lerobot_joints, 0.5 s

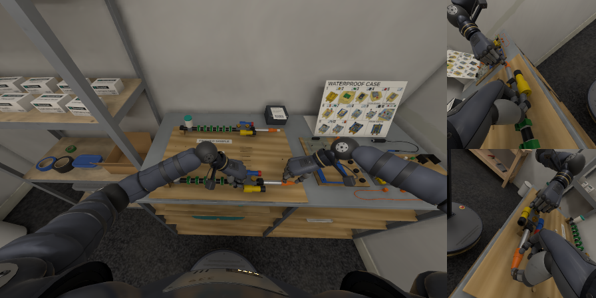R joints 53 69 -73 102 110 -59 -71, 428 -268 74, 1 0 -100, 0 100 0, 19, tips 15 23 125, 16 70 125, 7 43 74, -10 40 66, -22 40 59. L joints 42 23 -62 104 63 -67 -27, 418 -41 61, 4 -2 -100, 0 100 -2, 0, tips 35 -65 102, 21 -42 64, 5 -40 64, -10 -37 59, -22 -37 55. Torso joints 783. Base. Head 2 50. Camera 124 4 631, 64 2 -76, 3 -100 0
{"right_j1.pos": 53.4, "right_j2.pos": 68.7, "right_j3.pos": -72.7, "right_j4.pos": 102.4, "right_j5.pos": 109.7, "right_j6.pos": -58.9, "right_j7.pos": -71.0, "right_grip.pos": 20, "right_thumb_x.pos": 15.1, "right_thumb_y.pos": 22.7, "right_thumb_z.pos": 124.8, "right_index_x.pos": 15.6, "right_index_y.pos": 70.2, "right_index_z.pos": 125.3, "right_middle_x.pos": 6.6, "right_middle_y.pos": 43.1, "right_middle_z.pos": 74.1, "right_ring_x.pos": -10.2, "right_ring_y.pos": 40.2, "right_ring_z.pos": 65.7, "right_little_x.pos": -21.7, "right_little_y.pos": 39.5, "right_little_z.pos": 59.3, "left_j1.pos": 42.0, "left_j2.pos": 22.9, "left_j3.pos": -62.2, "left_j4.pos": 103.8, "left_j5.pos": 62.8, "left_j6.pos": -67.2, "left_j7.pos": -27.0, "left_grip.pos": 0, "left_thumb_x.pos": 34.8, "left_thumb_y.pos": -64.7, "left_thumb_z.pos": 102.2, "left_index_x.pos": 20.6, "left_index_y.pos": -42.2, "left_index_z.pos": 63.8, "left_middle_x.pos": 5.1, "left_middle_y.pos": -40.0, "left_middle_z.pos": 64.2, "left_ring_x.pos": -9.6, "left_ring_y.pos": -37.4, "left_ring_z.pos": 58.6, "left_little_x.pos": -21.9, "left_little_y.pos": -37.4, "left_little_z.pos": 54.6, "t1.pos": 783.3, "forward.pos": 0.0, "left.pos": 0.0, "turn_left.pos": 0.0, "pan.pos": 1.6, "tilt.pos": 50.0}

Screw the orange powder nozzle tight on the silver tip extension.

{"right_j1.pos": 53.6, "right_j2.pos": 66.4, "right_j3.pos": -72.6, "right_j4.pos": 98.7, "right_j5.pos": 109.7, "right_j6.pos": -60.0, "right_j7.pos": -72.2, "right_grip.pos": 20, "right_thumb_x.pos": 15.3, "right_thumb_y.pos": 22.8, "right_thumb_z.pos": 124.8, "right_index_x.pos": 14.6, "right_index_y.pos": 71.2, "right_index_z.pos": 125.3, "right_middle_x.pos": 6.5, "right_middle_y.pos": 43.1, "right_middle_z.pos": 73.3, "right_ring_x.pos": -10.3, "right_ring_y.pos": 40.1, "right_ring_z.pos": 65.7, "right_little_x.pos": -21.0, "right_little_y.pos": 39.7, "right_little_z.pos": 58.9, "left_j1.pos": 42.2, "left_j2.pos": 22.0, "left_j3.pos": -63.0, "left_j4.pos": 102.3, "left_j5.pos": 62.6, "left_j6.pos": -67.9, "left_j7.pos": -27.1, "left_grip.pos": 0, "left_thumb_x.pos": 34.7, "left_thumb_y.pos": -65.6, "left_thumb_z.pos": 102.2, "left_index_x.pos": 20.7, "left_index_y.pos": -42.4, "left_index_z.pos": 63.4, "left_middle_x.pos": 4.8, "left_middle_y.pos": -41.5, "left_middle_z.pos": 67.5, "left_ring_x.pos": -9.6, "left_ring_y.pos": -37.4, "left_ring_z.pos": 58.5, "left_little_x.pos": -21.3, "left_little_y.pos": -37.7, "left_little_z.pos": 54.7, "t1.pos": 782.2, "forward.pos": 0.0, "left.pos": 0.0, "turn_left.pos": 0.0, "pan.pos": 1.7, "tilt.pos": 50.0}
